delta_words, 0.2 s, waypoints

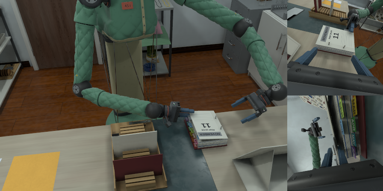R 227 935 1025, 99 15 3, -15 99 -2, 18. L 454 885 964, -84 54 -10, -12 0 99, 110. Base. Camera 1012, -2 62 79, 100 3 0

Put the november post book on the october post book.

R left 1 tipaway 0 close 1 L right 0 B500500500
